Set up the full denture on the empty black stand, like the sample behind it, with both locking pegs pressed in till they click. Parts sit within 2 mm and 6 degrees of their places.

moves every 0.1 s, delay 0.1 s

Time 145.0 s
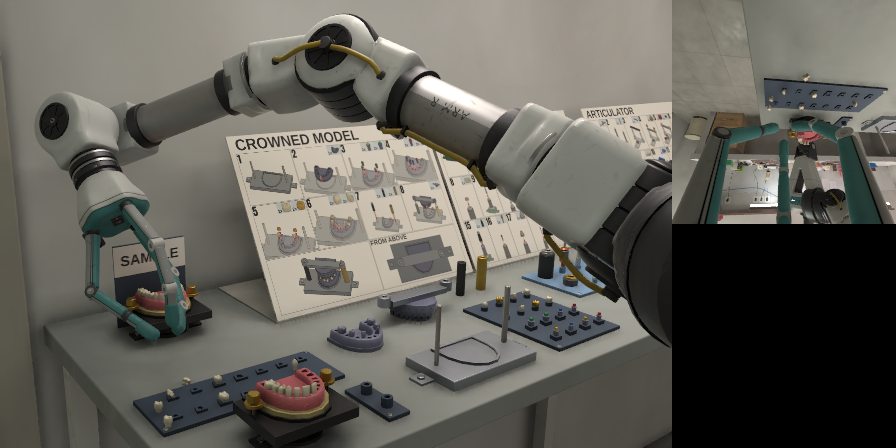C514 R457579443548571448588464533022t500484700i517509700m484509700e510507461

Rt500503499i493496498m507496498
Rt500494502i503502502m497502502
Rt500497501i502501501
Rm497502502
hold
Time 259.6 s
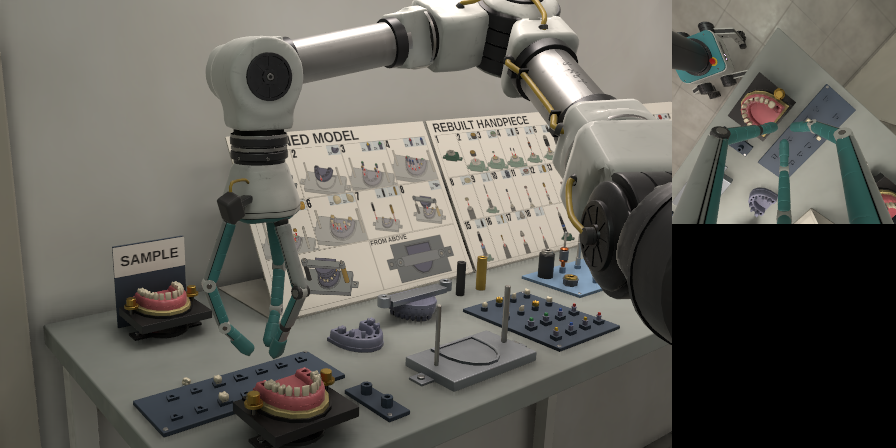C514 R484581437501600499435502576022t500482700i515509700m485509700e560494482

R476511507501540501500
R483518505501529501500
R491526502501517501500
R497529501
R500522500e493507502
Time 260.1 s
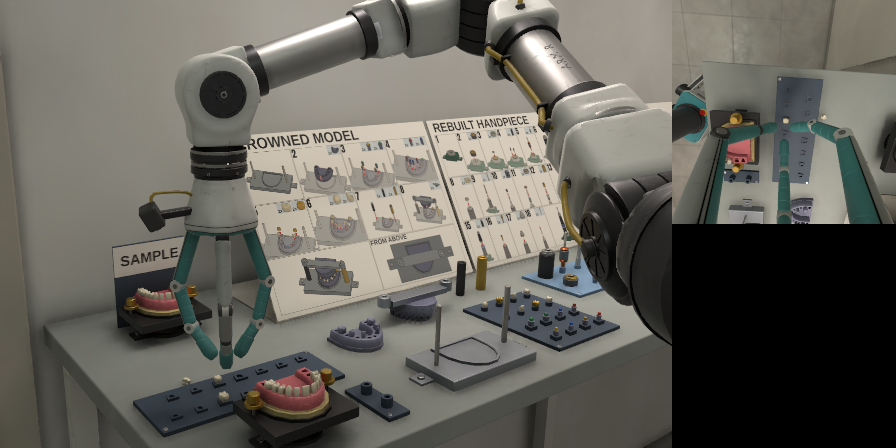C514 R474587440500600500484500599022t500482700i515509700m485509700e552489476

R501512499e496505501
Re499502501
R502499498500500500500
hold
hold
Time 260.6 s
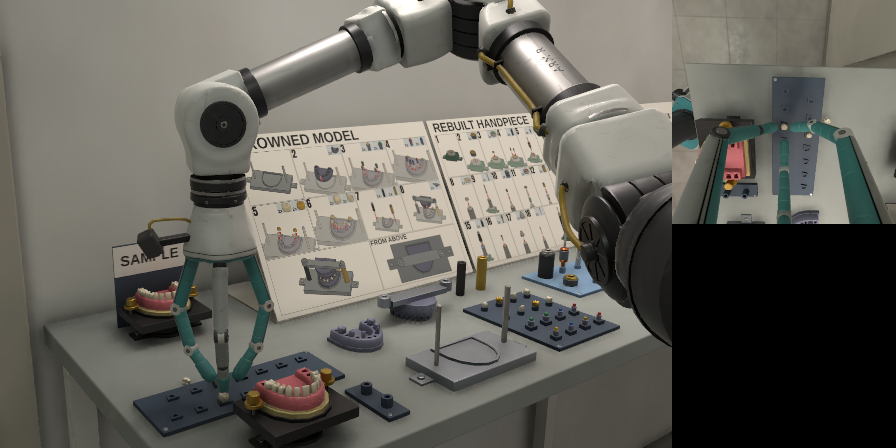C514 R473593440500600500486500599022t500482700i515509700m485509700e550490476

R501504500500501500500
R502508500500502500500
R502512500
R502512500
R501509499500501500500
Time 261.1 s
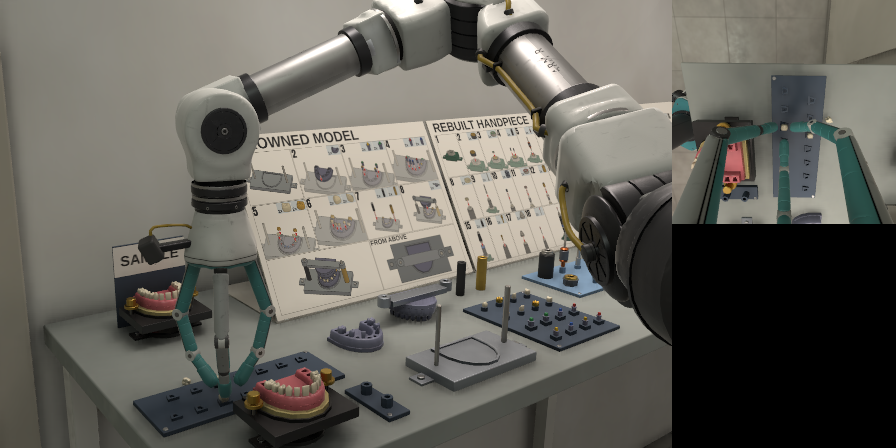C514 R474595440500600500488500599022t500482700i515509700m485509700e549490477

R501506499
hold
hold
hold
hold
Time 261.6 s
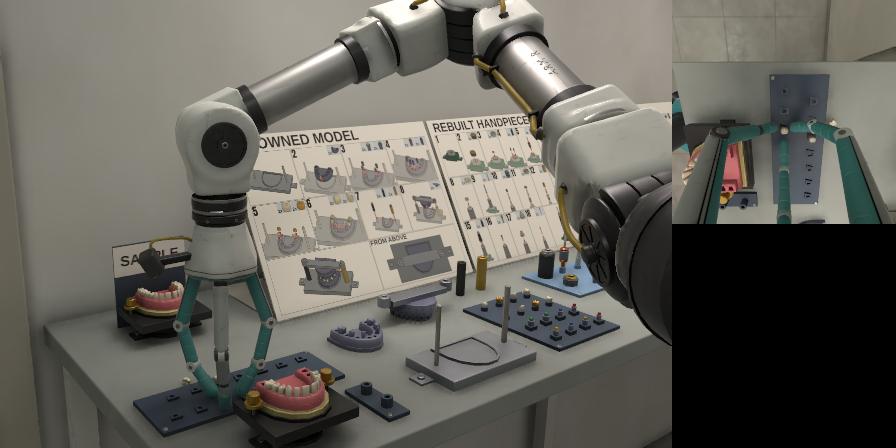C514 R474598440500600500489500599022t500482700i515509700m485509700e548491477

Rt500506500i495497500m505496500
hold
Rt500506500i495497500m506497500
Rt500506500i495497500m506497500
Rt500501499i499499499m506497499
Rm506497499
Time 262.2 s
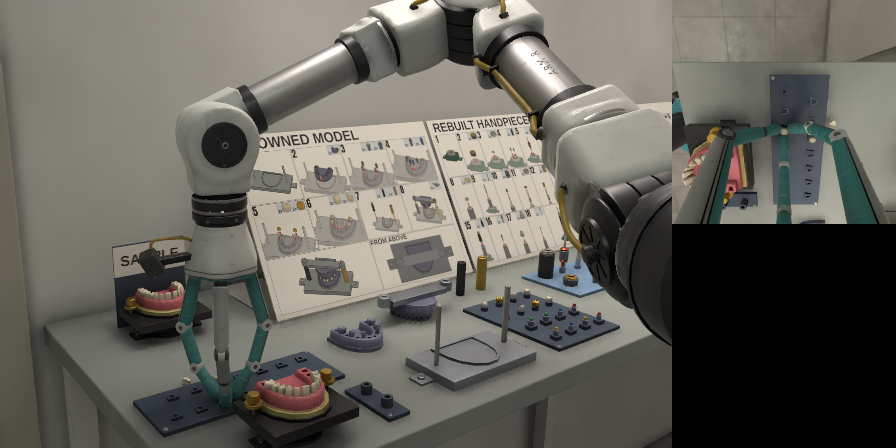C514 R474598440500600500489500599008t500489700i510506701m492505700e548491477

Rt500506498i494496497m504497498
Ri492496498
Rt500507499m504498498
Rt500505499m505497498
Ri494495498
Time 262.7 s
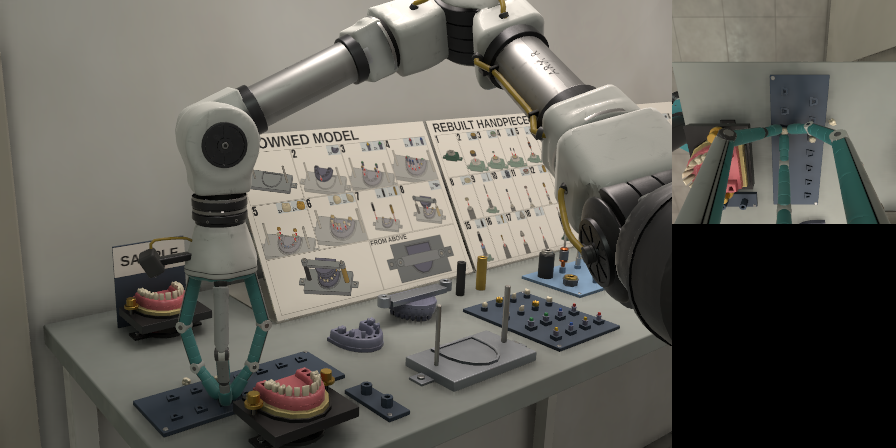C514 R474598440500600500489500599007t500490700i510507700m493504700e548491477

hold
hold
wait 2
R502499500
hold
hold
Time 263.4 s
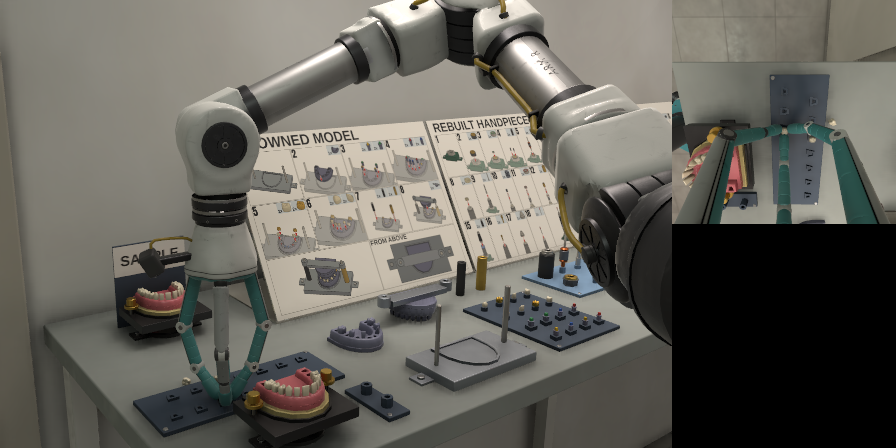C514 R474598440500600500489500599007t500490700i510506700m494504700e548491477

hold
R502494499
R502488499
R501475499
R502463499500498500500
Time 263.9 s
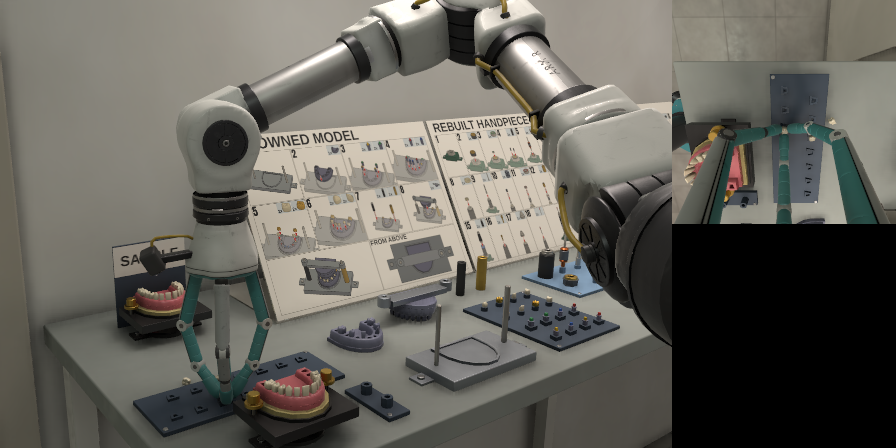C514 R474597440500600500489500599007t500490700i510506700m494504700e549491477

R505460498500491500500
R511464497500482500500
R518473495500470500500
R523482493499459500500
R529489492499449500500e520524517
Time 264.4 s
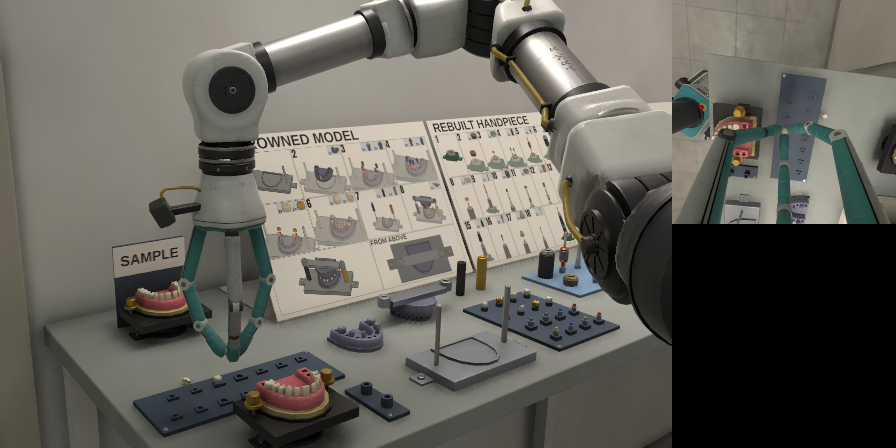C514 R477583440500600500472500596007t500490700i510506700m494504700e556490478

R532494491499443499500
R534497491500439500500
R535499490500437500500
R534500491499439500500
R531502491499444499500e513539516
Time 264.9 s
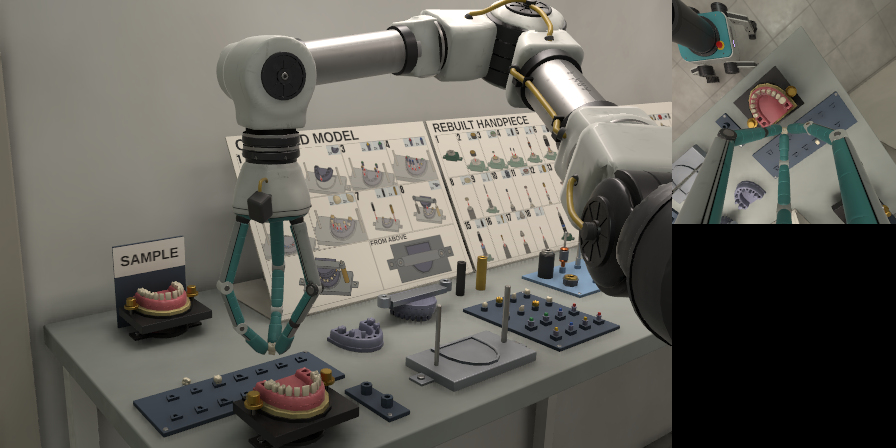C514 R490581437500600499411500546007t500490700i510506700m494504700e565502486

R523506492500460499500i493495497m504498498
R514511494500477499500
R507509496
hold
hold
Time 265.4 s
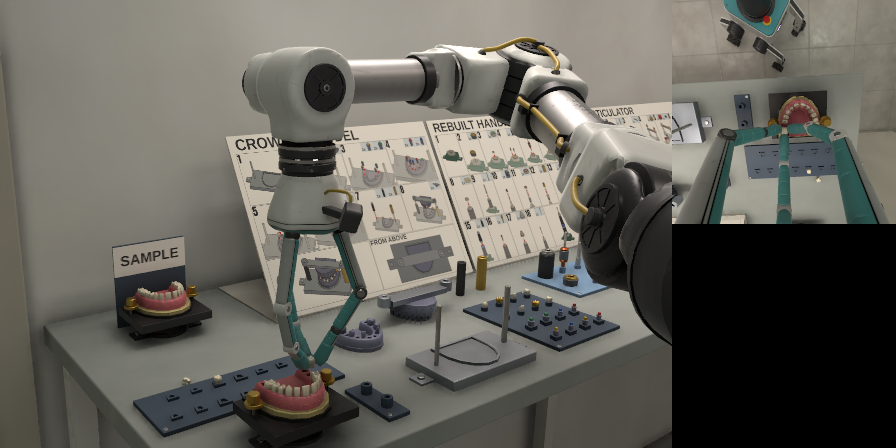C514 R498584434501600498400501494007t500490700i510506700m494504700e568513490

hold
R500500498
R500501498500499500500
R500502498
R500502498
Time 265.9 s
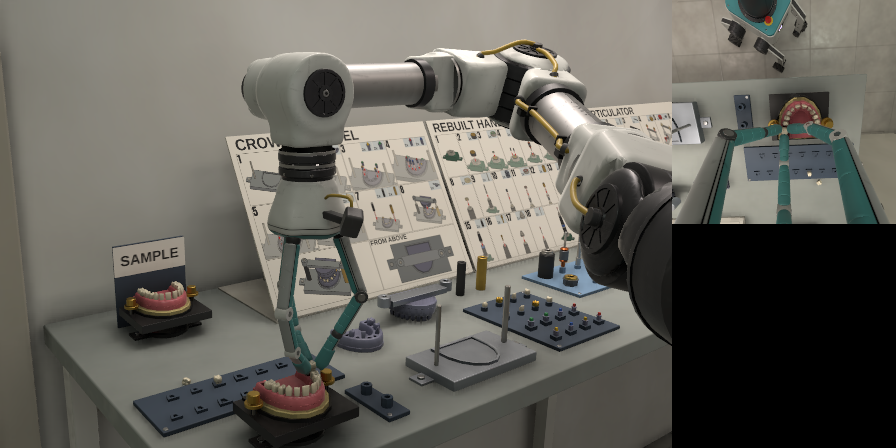C514 R498585434502600498400501493007t500490700i510506700m494504700e568513490

R500502498
R501502498
hold
R501500499
hold
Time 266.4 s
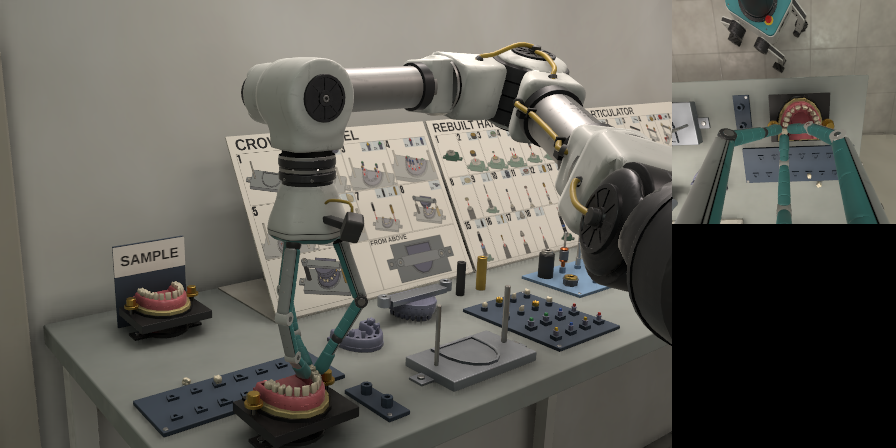C514 R498586434501600498400501493007t500490700i510506700m493504700e567514490

hold
hold
Rt500503499i497497499m502499499
Rt500499500i499500500m500500501
Ri501500500m499500500
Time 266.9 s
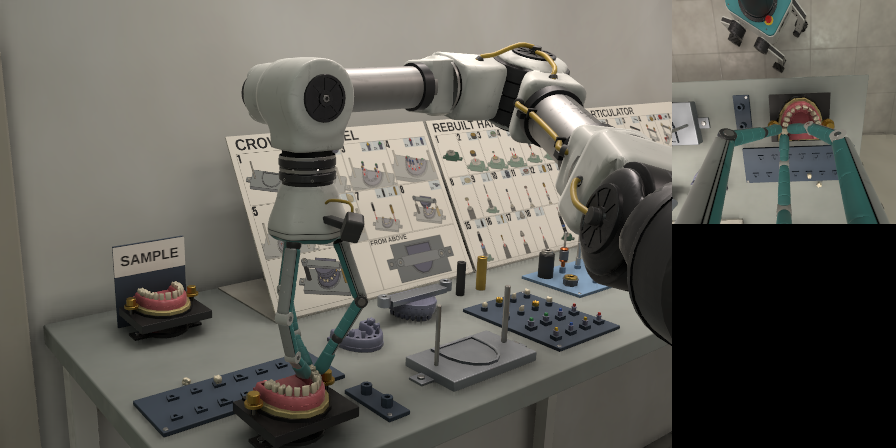C514 R499586434502600498400501493007t500490700i510507700m493504700e567514490

Rt500498500i502501500m498501500
Rt500498500i502501500
Rt500497500i503501500m497502500
Rt500493500i504502500m492504500
Rt500493500i502501499m491505500
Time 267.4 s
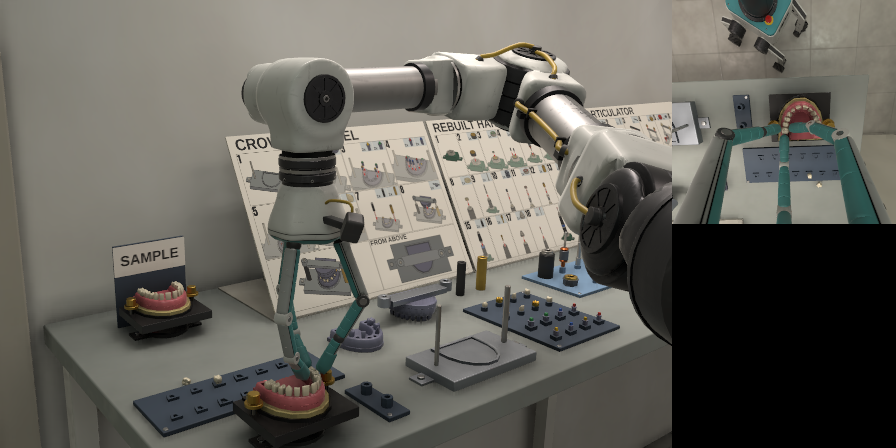C514 R499586434502600498400501493013t500487700i513508700m491505699e567514490

Rt500494499m492504500
R500499498t500497500m497502501
Rt500501500m501499500
Rm503498500
Rt500503500
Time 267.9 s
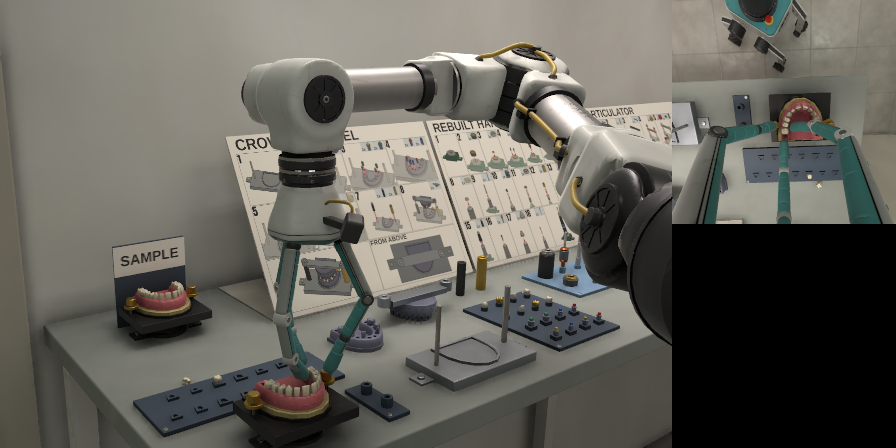C514 R499586434502600498400501493024t500481700i515509699m484509700e567514490

Rt500502500
Ri500499500
hold
Rt500501500
hold
hold
R500499498
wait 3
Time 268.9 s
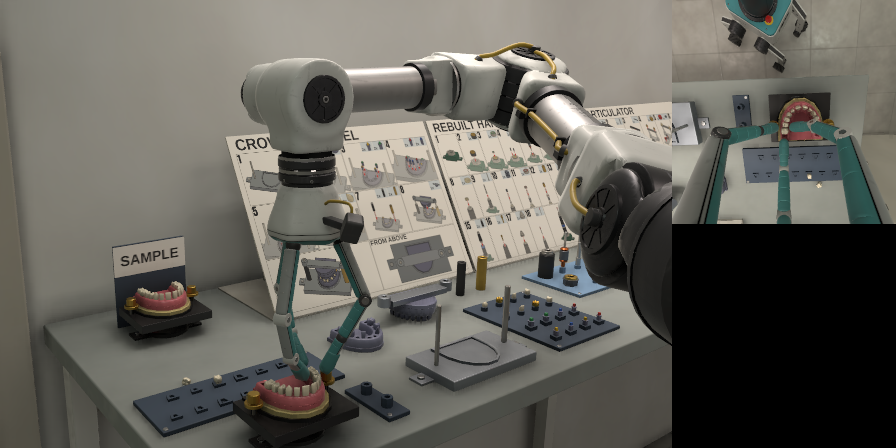C514 R498586434502600498400502493020t500484699i515508699m486508699e567514490

R497489500501505501500
R492481503501511501500
R483480509501527500500t500499500
R474487515501541500500
R467495520501553500500
R463498522501557500500e485472487
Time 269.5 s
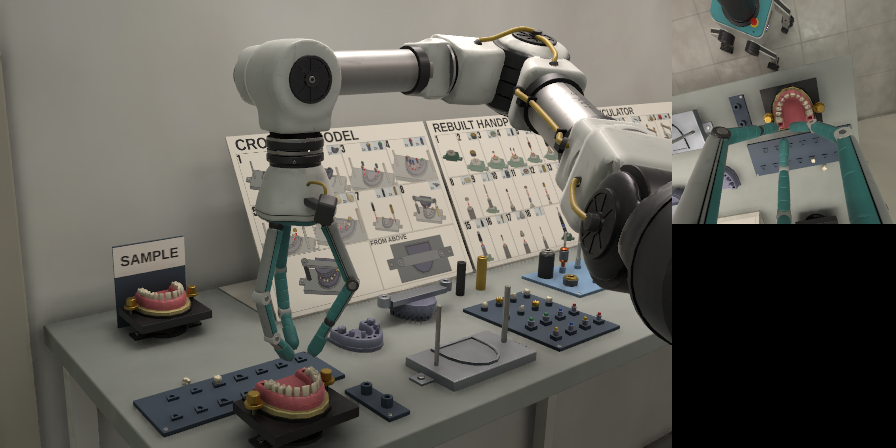C514 R494581437501600499402501517021t500483699i515508699m486508699e566508488

R463498523501559500500e484472486
R463498522501559501500e482473485
R465500521501557501500
R468504520501552501500
R474511516501541501500
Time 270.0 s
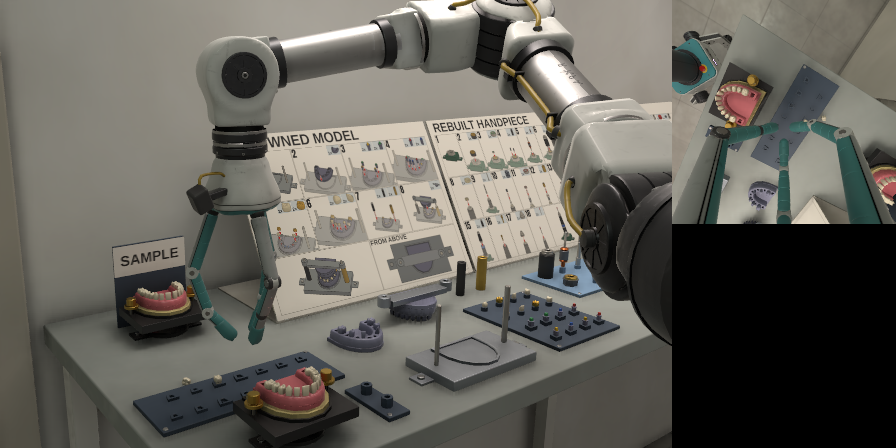C514 R478581446501600499447501585021t500483699i515508699m486508699e559495482

R482518511501530501500
R490526506501517501500
R496529502
R500523500
R501512499500501501500
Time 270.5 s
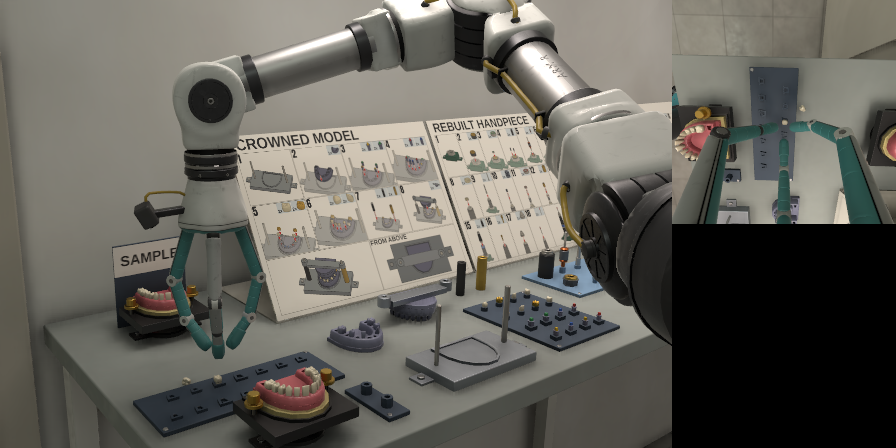C514 R470589451501600500487500599021t500483699i515508699m486508699e552494479

hold
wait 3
R502499499
hold
hold
hold
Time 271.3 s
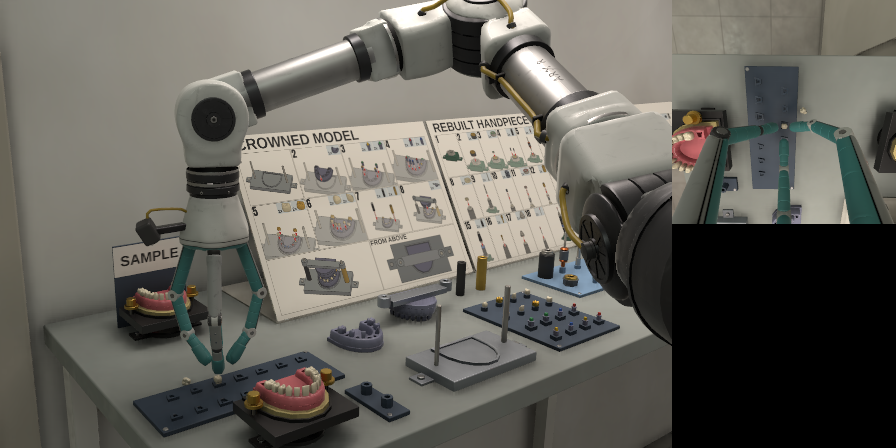C514 R470593451500600500488500599021t500483699i515508699m486508699e552495480

R502503500
R502508500500501500500
R502512499
R501512499
R501509498
R501505499
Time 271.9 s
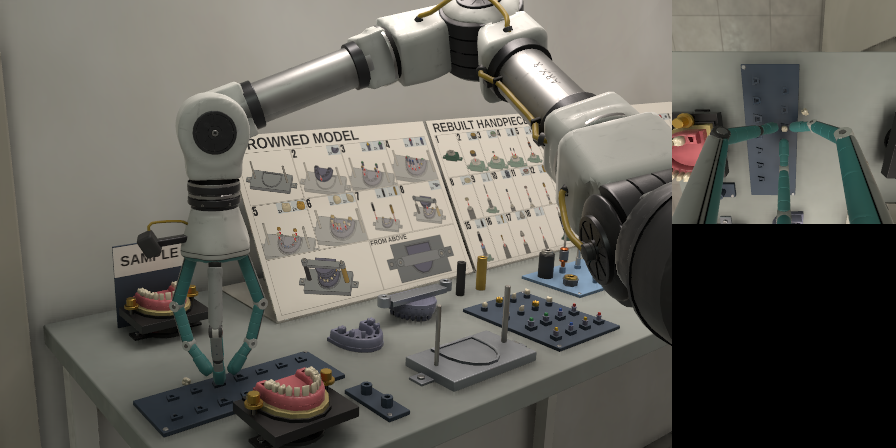C514 R470597451500600500489500599021t500483699i515508699m486508699e551496480

R501502499
hold
R501499499
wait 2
Rt500505500i496498500m504498500
hold
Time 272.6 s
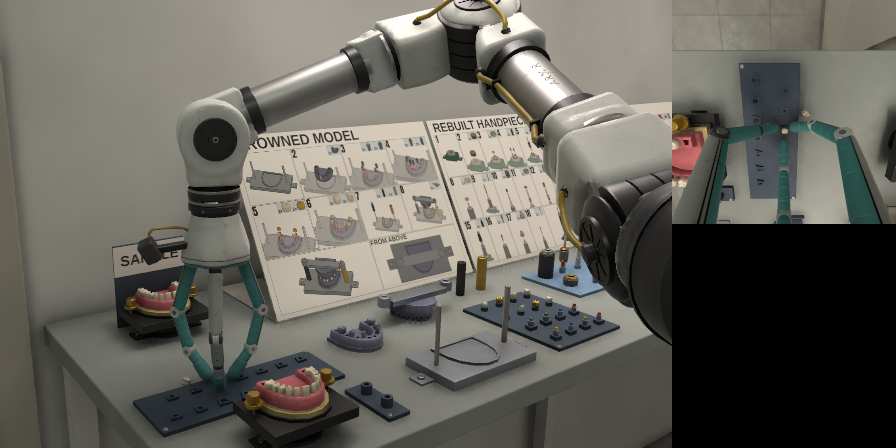C514 R470598451500600500489500599020t500483699i515508699m486508699e551497481

Rt500505500i496498500m504498500
Rt500505500i496498500m504498500
Rt500505500i496498500m504498500
Rt500500499i500501500m504497500
Rt500499499i500500499m504497500
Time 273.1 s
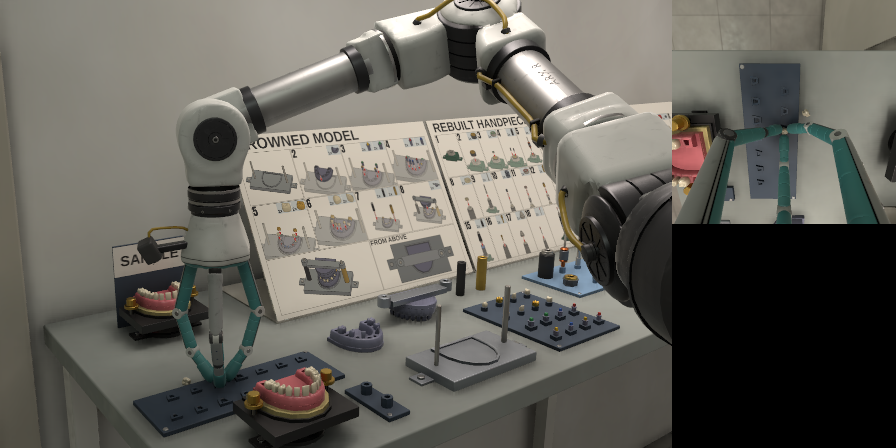C514 R470598451500600500489500599007t500490700i510506700m493504699e551497481

Rt500499500m504497500
Rt500503499i495497498m503498498
Rt500505499m503498498
Rt500504499i495497499
hold
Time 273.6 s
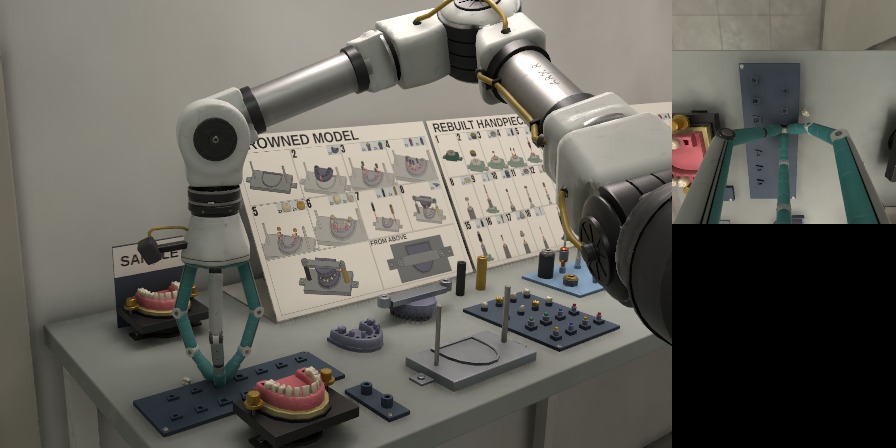C514 R470598451500600500489500599006t500490699i510506699m495503699e551497481

Rm504498498
hold
Rm503499499
hold
R501498499
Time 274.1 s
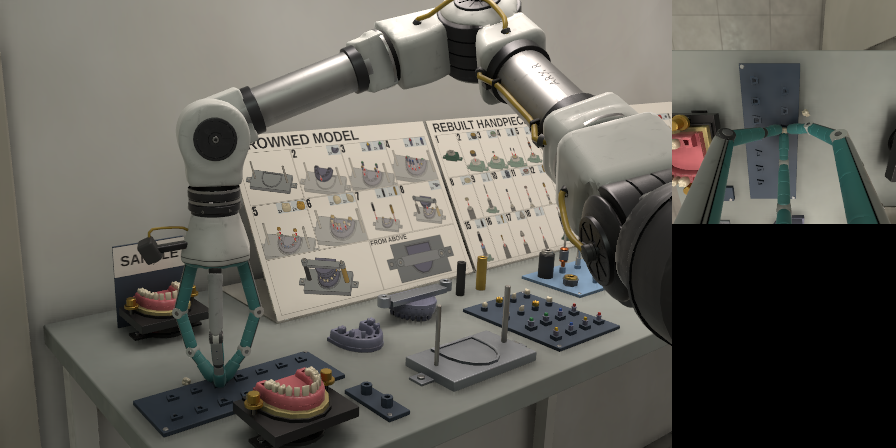C514 R470598451500600500489500599006t500490699i510506700m495503699e551497481

R501493499
R501486499
R501473499
R503462498500498500500
R506459496500490500500
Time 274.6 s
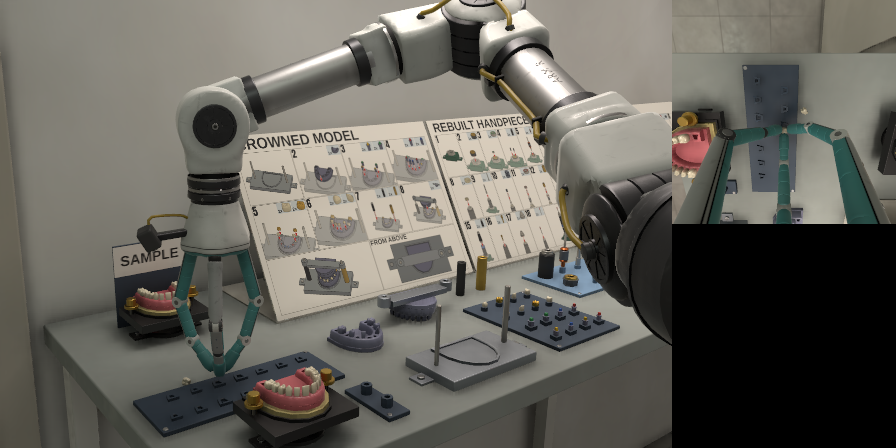C514 R470593451500600500489500599006t500490699i510506700m495503699e552496480

R512464493500480500500i495497498
R520475489500467500500
R526484485499455499500e518514511
R532491482499445499500
R535495480498439500500
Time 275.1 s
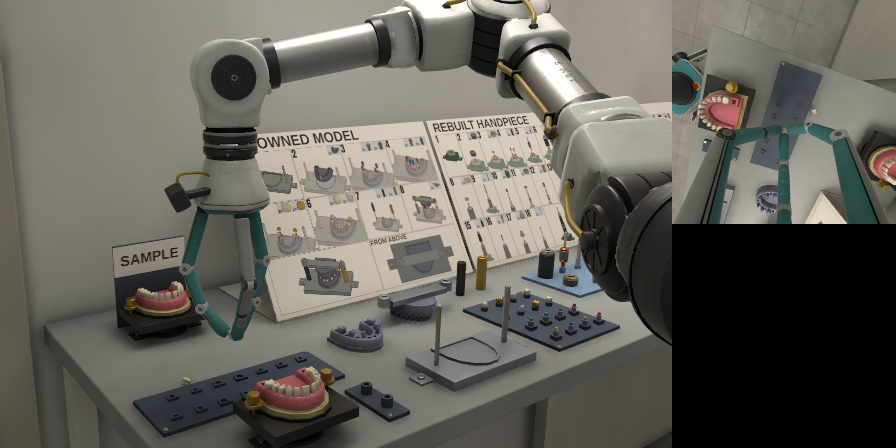C514 R477582448500600499450501587005t500490699i510506699m495503699e558496482

R536498479498436500500
R537499478498435500500
R535499479498436500500e511537514
R533501480498441500500e510535512
R524506485499458500500
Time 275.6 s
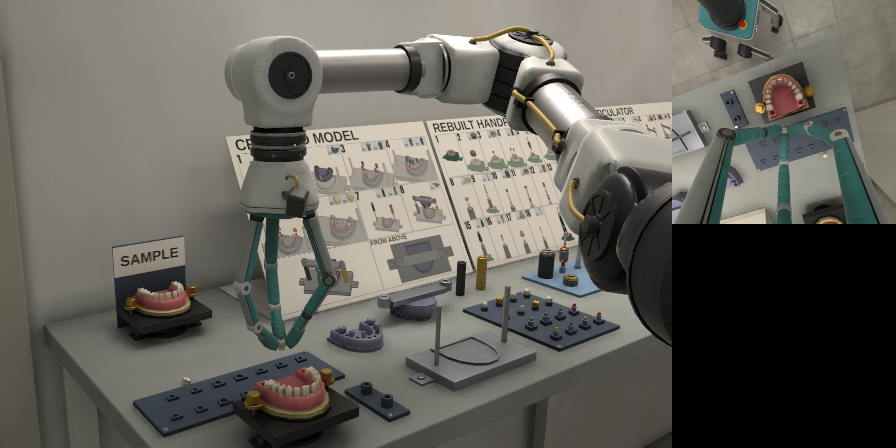C514 R491581439501600497401501513005t500490699i510506699m495503699e566509489

R515511490499476500500
R506510495500491500500
hold
R501501498
hold
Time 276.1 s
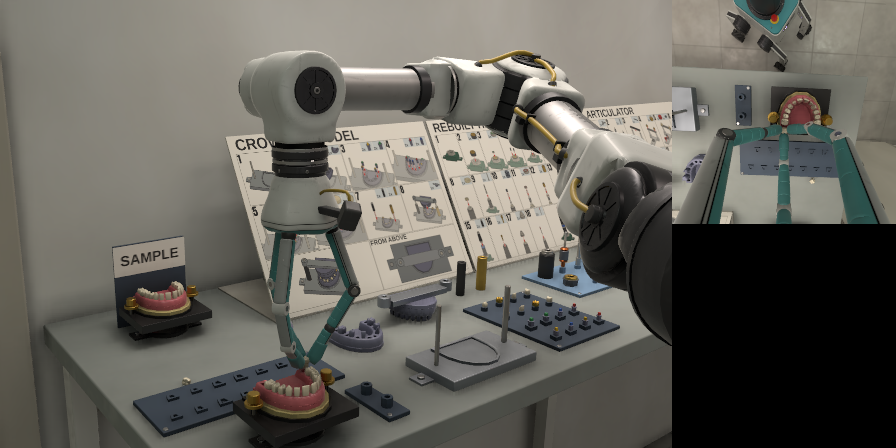C514 R496585436501600496401501484005t500490699i510506699m495503699e567517491

hold
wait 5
R500499498
R500500498500501500500
R500501498
R500502499
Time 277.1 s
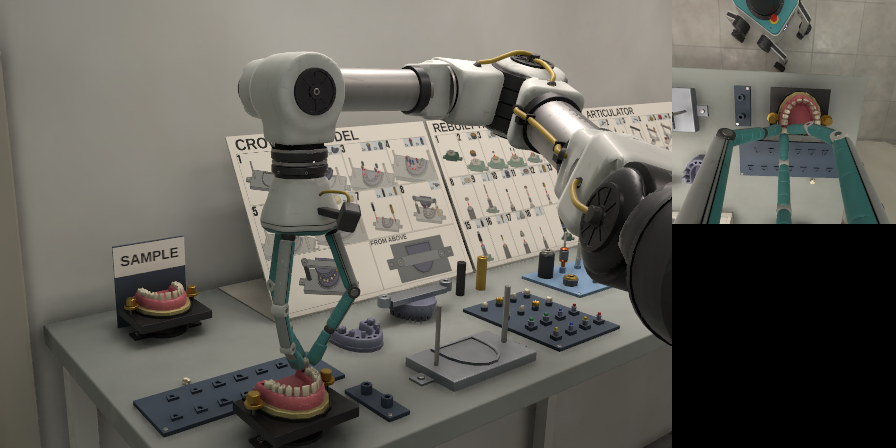C514 R496585436502600496401501485005t500490699i510506699m495503699e567517491

R500502499
R500502499
hold
R501500498
hold
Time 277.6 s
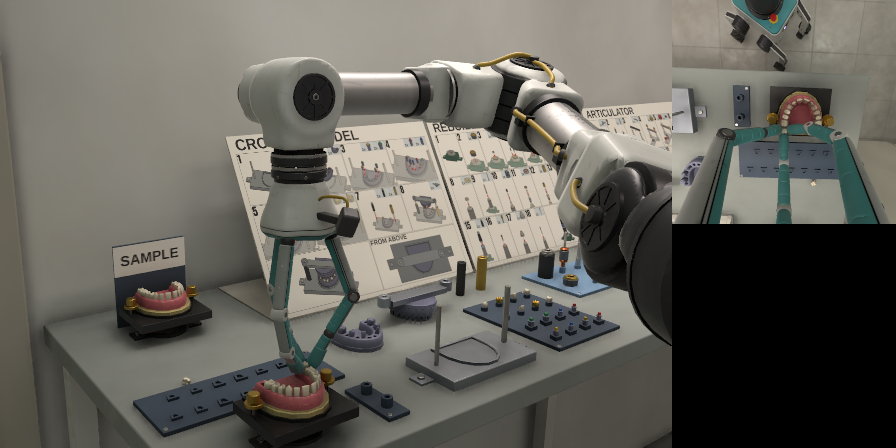C514 R496586436502600496401501485005t500490699i510506699m495503699e567518491

hold
hold
Rt500502499i496498498m502499499
Rt500501500i499499500m501500500
Rt500499500i501500500m499500500
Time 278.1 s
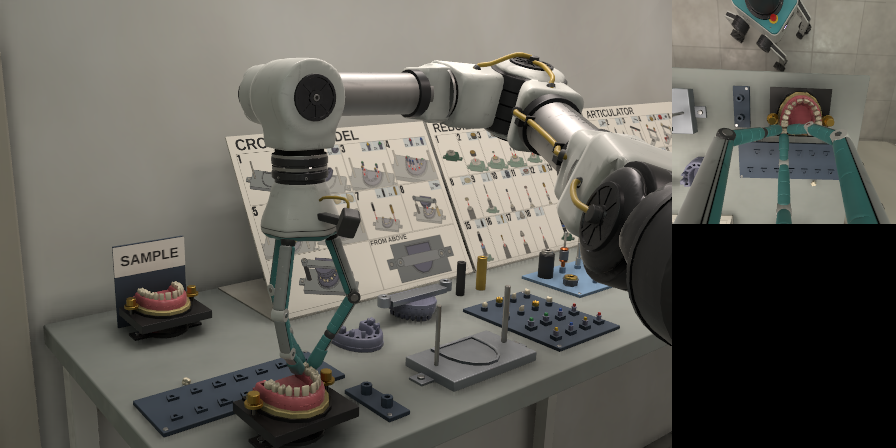C514 R496586436502600496401501485006t500490699i509507699m494503699e567518491

Ri501501500m499501500
Rt500498500i502501500m498501500
Rt500497500i502501500m498501500
Rt500495500i504502500m494503500
Ri502501500m494504500
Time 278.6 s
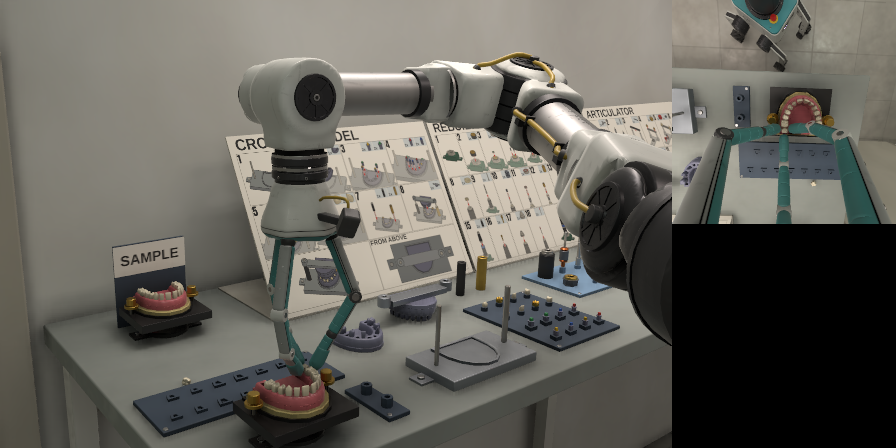C514 R496586436502600496401501485012t500487699i512508700m492504699e567518491

Rm495503500
Ri500499500
hold
hold
R497489500500504501500t500498500i502501500m498501500
R493480502500511501500
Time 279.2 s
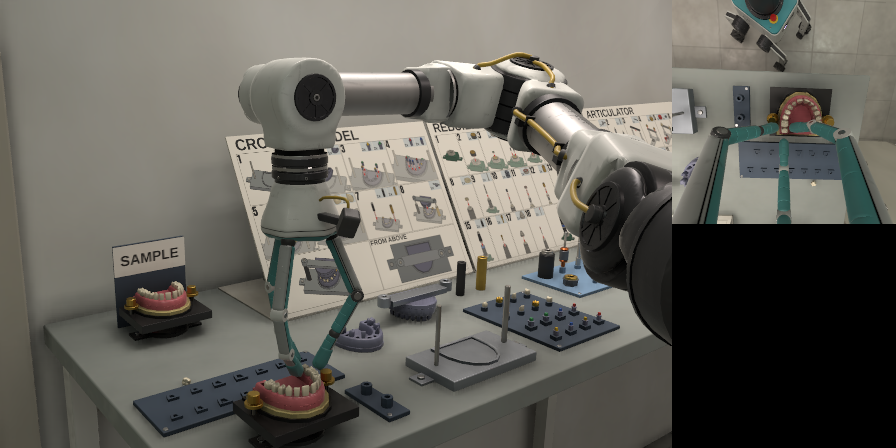C514 R496586436502600496401501485020t500484699i514508700m486508699e567518491

R486480506500522503500
R480487509499533504500
R476494511498540505500
R473498513497543505500
R473499513496544505500e501493498
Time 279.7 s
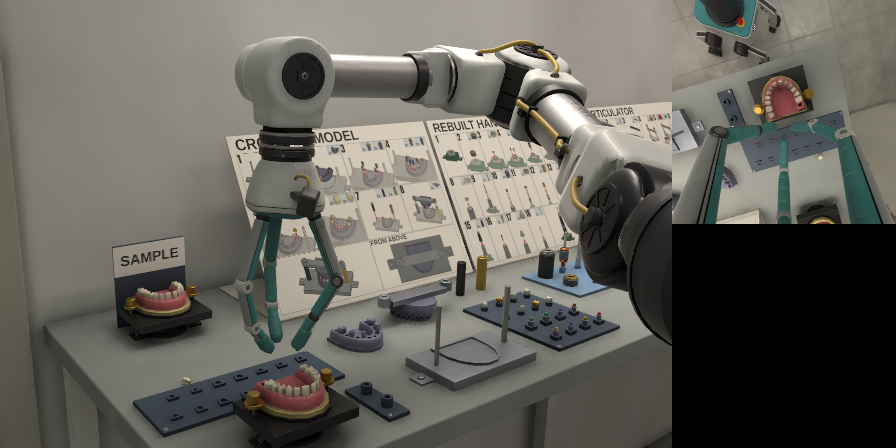C514 R489581440495600495403497524024t500482699i516509700m484509699e568514490

R472499513495545505500
R472498513494545505500
R473498513493544505500
R473499513492544505500
R473499513492544505500
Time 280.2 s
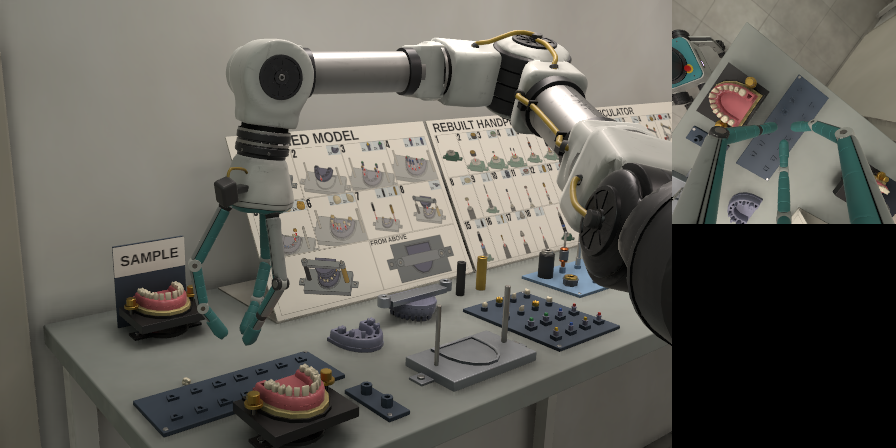C514 R476581446485599493437496578024t500482699i516509700m484509699e567510489

R473499513491544504500
R472499513490543504500
R474501512489541504500
R476505511490538504500
R481512509491531503500
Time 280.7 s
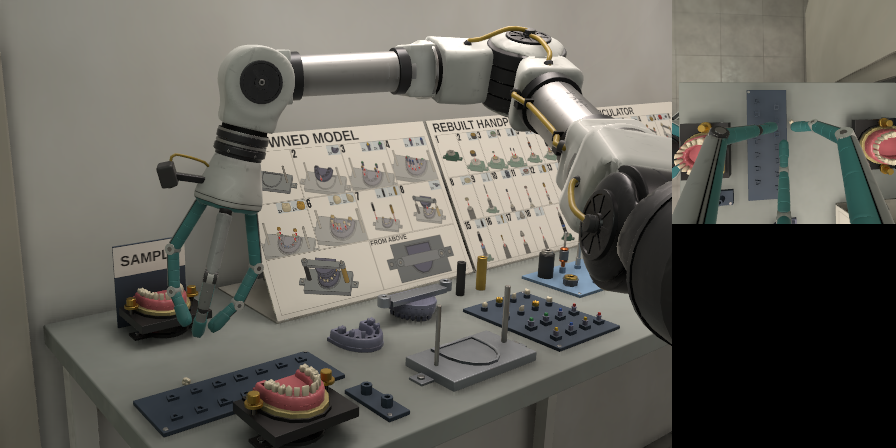C514 R464581451475597492495507600024t500482699i516509700m484509699e566509489

R486519507493524502500e496507502
R492528504496514502500
R497533501
R500526499500502501500
hold
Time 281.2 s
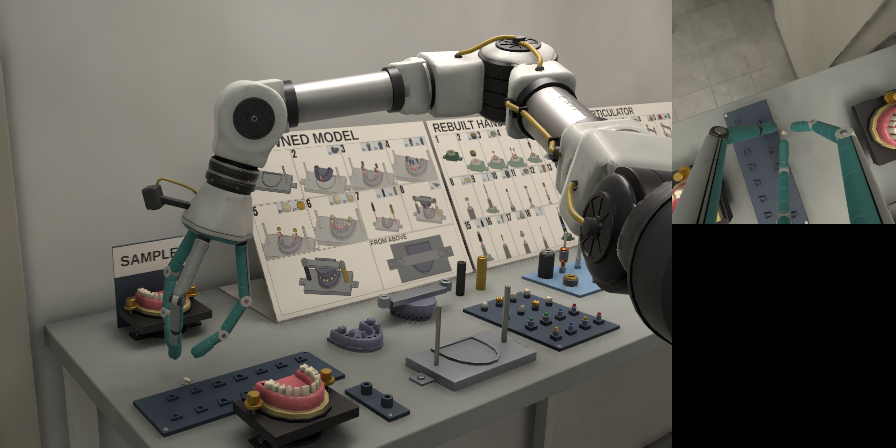C514 R459592454471595491521515597024t500482699i516509700m484509699e564511489

hold
hold
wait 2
R501503499
R501507499
R501511499
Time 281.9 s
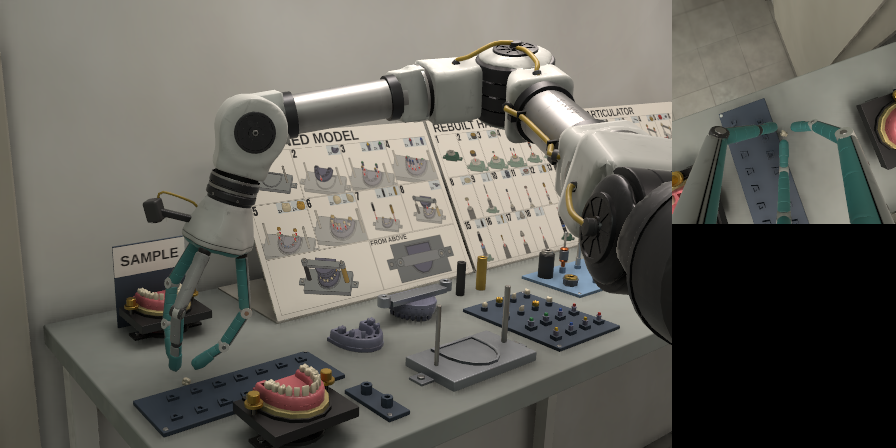C514 R459594454470595492521515597024t500482699i516509700m484509699e564513490

R501510499
R501508499
R501505499
hold
hold
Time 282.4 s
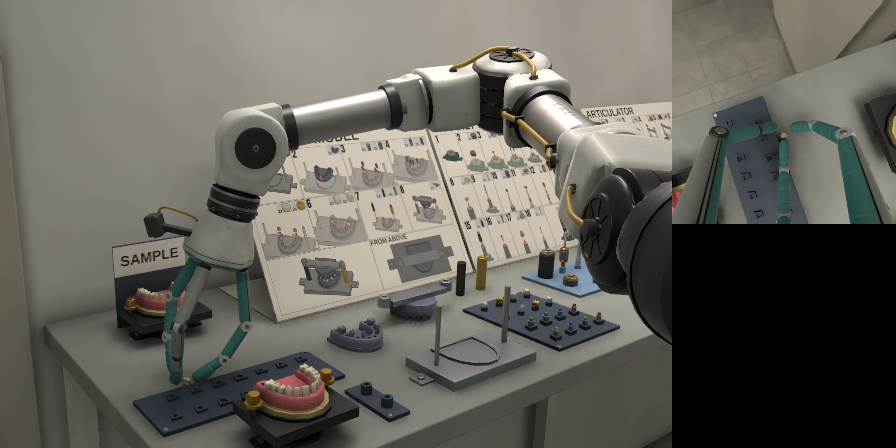C514 R459599454471595492521515597024t500482699i516509700m484509699e563515490

R500499499
hold
hold
hold
R499499498
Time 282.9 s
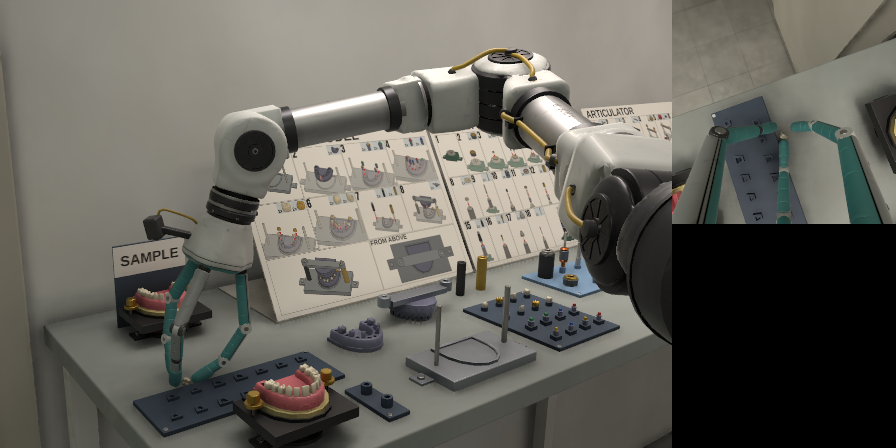C514 R459599454471595492521515597024t500482699i516509700m484509699e563515490

R497499498
R494499498
R493498499
R492498500
R492498500
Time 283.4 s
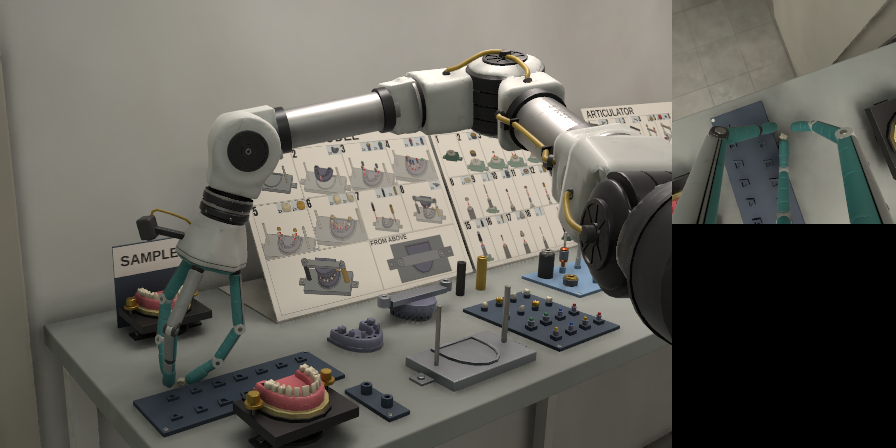C514 R456599454471595492521515597024t500482699i516509700m484509699e561516490

R492499500
R493499500
R492498500
R492498500
R493498500
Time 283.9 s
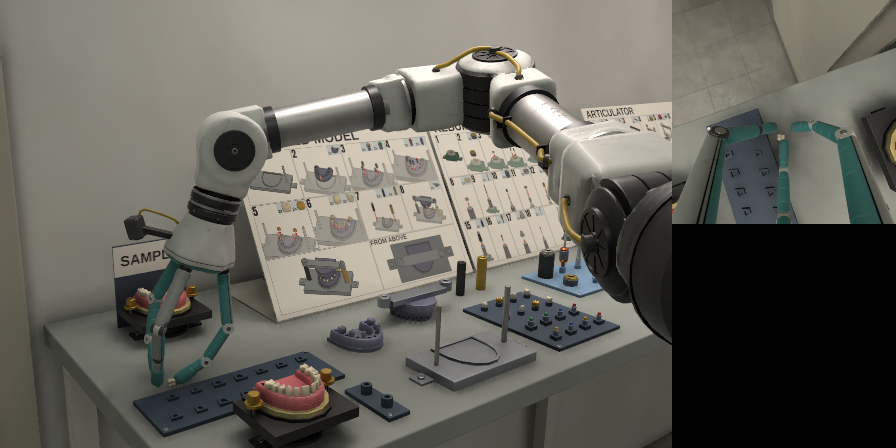C514 R453599454471595492521515597024t500482699i516509700m484509699e558515489

R494499500
hold
R499498500
hold
R502497499
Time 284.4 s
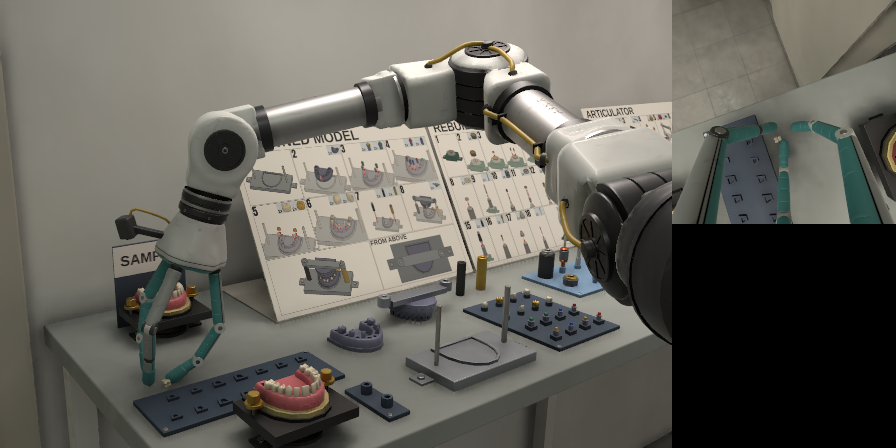C514 R450599455471595492521515597024t500482699i516509700m484509699e555513488

R502495499
R503492498
R506487498
R510485498
R515484498
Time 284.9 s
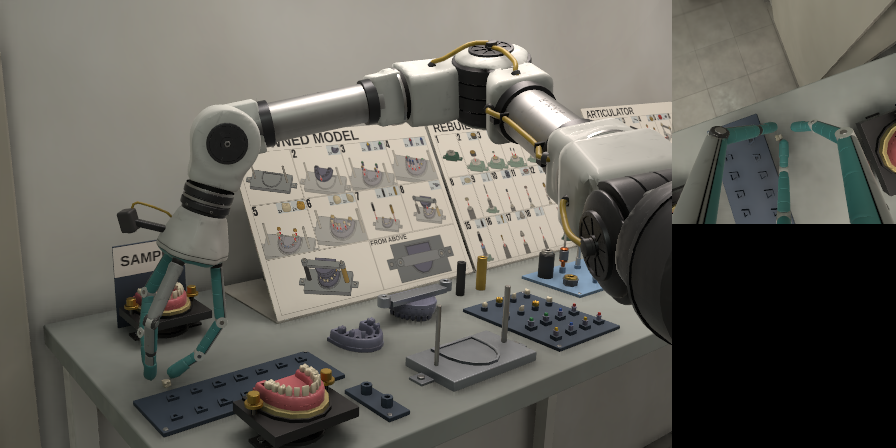C514 R451597454470595492521515597024t500482699i516509700m484509699e556513488

R517486499
R514490498
hold
hold
hold
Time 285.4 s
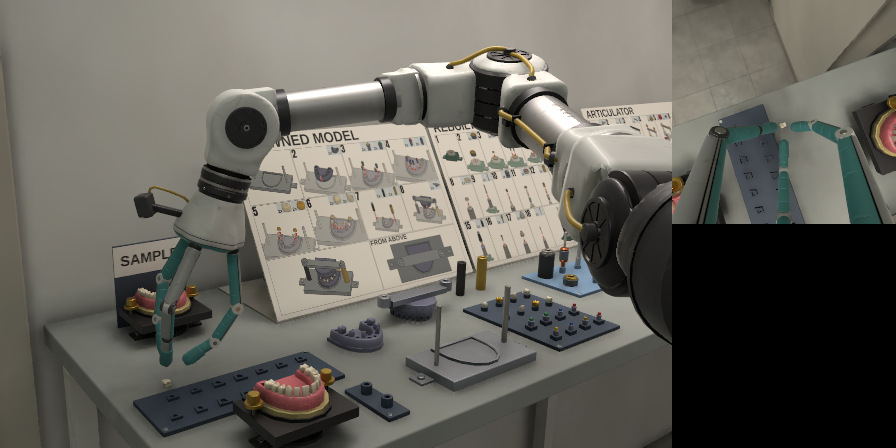C514 R456593454470595492521515597024t500482699i516509700m484509699e562515490

hold
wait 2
R500498499505487500500t500501500i499499500
R499498498511474499500
R498498498515464498500
R497498497516461498500
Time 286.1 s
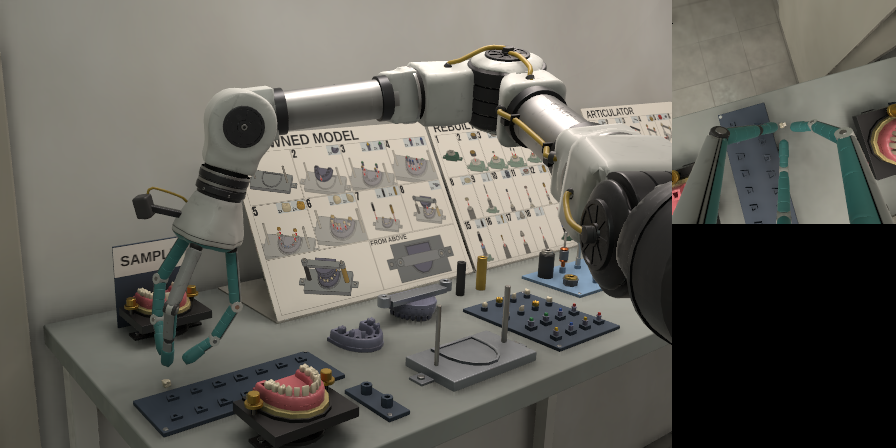C514 R456593454472596493510510599023t500483699i515509700m484509699e560514489

R497498497515460497500
R497498497514459497500
R497498496514459496500
R498498496514459495500
R498498497513459495500
